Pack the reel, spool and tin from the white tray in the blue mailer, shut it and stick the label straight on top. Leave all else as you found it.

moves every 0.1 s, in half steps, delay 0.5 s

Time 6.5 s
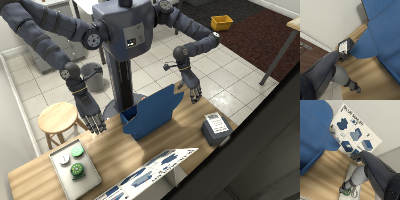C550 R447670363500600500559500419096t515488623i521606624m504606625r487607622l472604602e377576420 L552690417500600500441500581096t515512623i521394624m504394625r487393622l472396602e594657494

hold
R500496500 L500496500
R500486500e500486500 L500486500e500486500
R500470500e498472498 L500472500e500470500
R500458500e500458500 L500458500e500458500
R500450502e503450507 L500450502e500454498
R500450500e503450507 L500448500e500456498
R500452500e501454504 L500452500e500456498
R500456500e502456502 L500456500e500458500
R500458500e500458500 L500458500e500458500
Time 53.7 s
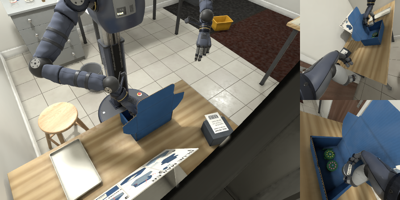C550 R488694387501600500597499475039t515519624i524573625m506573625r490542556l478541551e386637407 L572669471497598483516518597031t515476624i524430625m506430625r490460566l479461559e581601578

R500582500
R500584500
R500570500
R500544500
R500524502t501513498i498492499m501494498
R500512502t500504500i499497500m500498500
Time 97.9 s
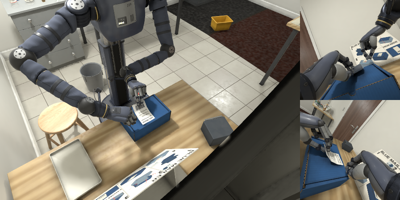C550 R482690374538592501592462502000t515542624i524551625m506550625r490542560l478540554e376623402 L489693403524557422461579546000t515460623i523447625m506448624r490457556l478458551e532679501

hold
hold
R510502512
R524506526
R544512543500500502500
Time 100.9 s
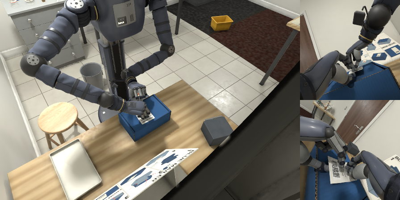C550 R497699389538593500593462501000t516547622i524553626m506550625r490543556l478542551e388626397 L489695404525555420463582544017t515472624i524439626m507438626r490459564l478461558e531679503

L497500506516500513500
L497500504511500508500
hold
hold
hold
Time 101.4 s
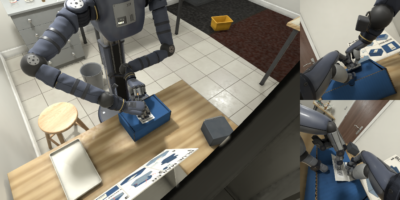C550 R497699389538592500592462501000t516547622i524553626m506550625r490543556l478542551e388626397 L487695407518567428455571554015t516469625i524439626m507438626r490460566l479461560e532680503

hold
hold
L505502495
hold
hold
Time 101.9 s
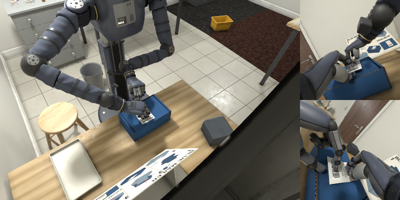C550 R497699389538592500592462501000t516547622i524553626m506550625r490543556l478542551e388626397 L486694408515572433452565559014t516468625i524439626m507438626r490460566l479461560e531680504

hold
R497518508 L509496509t499507500i500492500m500493500
R492516515 L514486524m500492500
R484514524t500505499 L528474545e534500528
R477512533 L541466559t500503499e551496538
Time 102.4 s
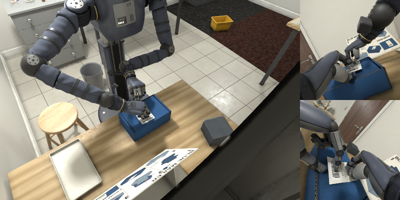C550 R497699389538592500592462501000t516547622i524553626m506550625r490543556l478542551e388626397 L486695408515572433452565559014t516468625i524439626m507438626r490460566l479461560e531680504

R472510540 L558462568i500499500e563492550
R469510544 L568460571e570486559
R469510544 L571464566e568480559
R473508544 L566468557e560478556
R492508537 L548476542e544480543
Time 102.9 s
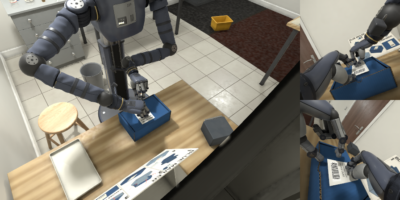C550 R495699392538592500592462501000t515548622i524554626m506552626r490543556l478542551e387625397 L490691414515572433451565559028t515475625i524432626m507431626r490460566l479461560e535680508

R515508521 L530486527e528486529
R531508495 L517494511e512492512
R539508468
R542508452
R539508445
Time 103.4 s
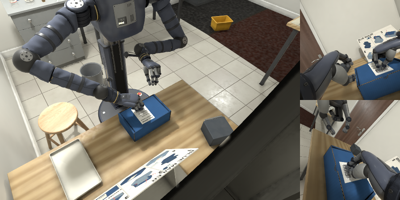C550 R489699403538593500593462501000t515548623i524554626m506551626r490543556l478542551e382621399 L508680432515572433452565559030t515476624i524431626m507431626r490460566l479461560e555675525

R535508443 L500502498
R525508443
R500508449
R474510456
R457510479
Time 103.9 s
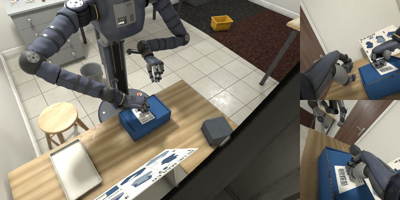C550 R498699396537593501593462502000t516548623i524554626m506551625r490543556l478542551e390623395 L510679434515572433452565559030t515476624i524431626m507431626r490460566l479461560e557674526

R449510504
R451510531t500504498
R455510546
R457510554
R459510554
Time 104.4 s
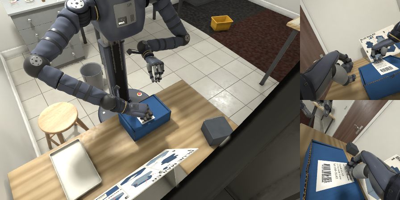C550 R499699386538593500593462502000t516548623i524554626m506551625r490543556l478542551e390626396 L510680434515572433451565559030t515476624i524431626m507431626r490460566l479461560e557674526

R465510545
R472508534
R485508520
hold
hold
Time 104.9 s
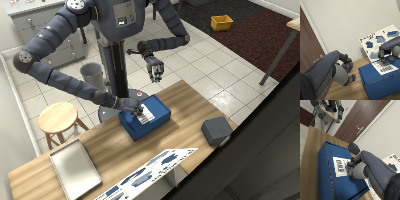C550 R487699395538593500593462501000t516548623i524554626m506551625r490543556l478542551e380625401 L510680434515572433452565559030t515476624i524431626m507431626r490460566l479461560e557674526

hold
hold
L498500502
hold
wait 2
R498498502
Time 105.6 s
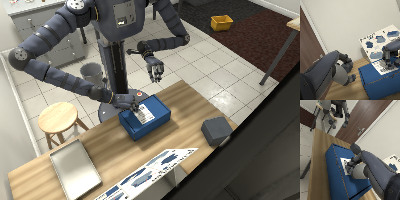C550 R483700400538593500593462501000t516548623i524554626m506551625r490543556l478542551e375623403 L510680434515572433452565559030t515476624i524431626m507431626r490460566l479461560e557674526

R496488501
R488472496
R475458490t500505498
R453450479t500499500i499499499m500501499r500500502l500499501 L500498502
R432450469t499487501i500510501m500512501r500498506l501499503
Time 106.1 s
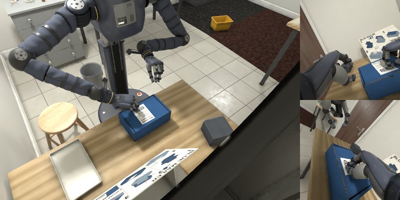C550 R483699401537593500593463502000t516547623i524554626m506550625r490543556l478542551e375623403 L510680434515572433452565559030t515476624i524431626m507431626r490460566l479461560e557675526

R417454463t499481501i501515500m500514500r500498505l501497506
R411456462t499481501i500514500m500516500r500498507l501498507
R413460460
R423464464r500500502
R443474475r500500501
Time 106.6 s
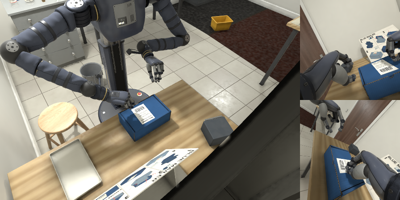C550 R473689396537593500593463501000t516543623i524556626m506553625r490542559l478541552e365615409 L510679434515572433452565559030t515476624i524431626m507431626r490460566l479461560e557675527

R464484482
R483492491
hold
hold
hold
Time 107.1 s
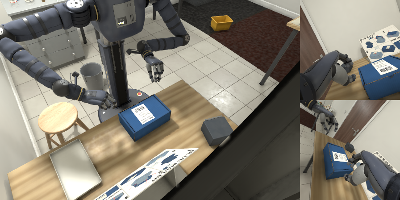C550 R453679388537593500593463501029t515525624i524569626m506569625r490540565l479539559e353610421 L510679434515572433452565559030t515476624i524431626m507431626r490460566l479461560e557674527

hold
hold
hold
hold
hold
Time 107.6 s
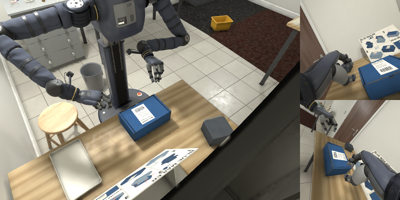C550 R450678386537593500593463501030t515524624i524570626m506569625r490540566l479539559e351609424 L510679434515572433452565559030t515476624i524431626m507431626r490460566l479461560e557675527

hold
hold
hold
hold
hold
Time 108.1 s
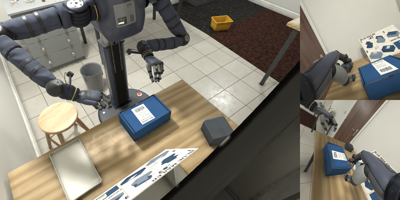C550 R450678386537593500593463501030t515524624i524570626m506569625r490540566l479539559e351609423 L510679434515572433452565559030t515476624i524431626m507431626r490460566l479461560e557675527

done
